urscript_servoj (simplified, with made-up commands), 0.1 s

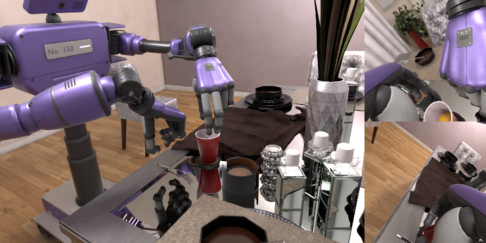R joints 76 29 -68 87 93 -71 -35, 773 -82 85, -1 -1 -100, 7 100 -1, 14, tips 29 53 196, 30 110 198, 11 76 130, -17 71 116, -38 69 104. L joints 86 22 -72 79 72 -66 10, 911 42 181, 0 0 -100, -71 71 -1, 122, tips 26 -8 218, 41 -156 220, 11 -156 219, -17 -70 116, -38 -68 105. Torso joints 395. Camera 1415 -778 568, -57 74 -37, 81 58 -8
right: servoj([1.3181, 0.5142, -1.1843, 1.5126, 1.6271, -1.2333, -0.6185])
right: rq_move(235)
right: set_thumb([0.029, 0.053, 0.196])
right: set_index([0.030, 0.110, 0.198])
right: set_middle([0.011, 0.076, 0.130])
right: set_ring([-0.017, 0.071, 0.116])
right: set_little([-0.038, 0.069, 0.104])
left: servoj([1.4998, 0.3924, -1.2516, 1.3844, 1.2633, -1.1491, 0.1744])
left: rq_move(70)
left: set_thumb([0.026, -0.008, 0.218])
left: set_index([0.041, -0.156, 0.220])
left: set_middle([0.011, -0.156, 0.219])
left: set_ring([-0.017, -0.070, 0.116])
left: set_little([-0.038, -0.068, 0.105])
set_torso([0.395])

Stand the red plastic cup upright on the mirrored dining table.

right: servoj([1.2851, 0.5203, -1.1914, 1.5165, 1.6027, -1.1973, -0.6297])
right: rq_move(238)
right: set_thumb([0.029, 0.055, 0.195])
right: set_index([0.029, 0.109, 0.197])
right: set_little([-0.037, 0.069, 0.104])
left: servoj([1.4979, 0.3917, -1.2522, 1.3826, 1.2648, -1.1493, 0.1732])
left: rq_move(69)
left: set_middle([0.011, -0.157, 0.219])
left: set_little([-0.036, -0.068, 0.105])
set_torso([0.396])
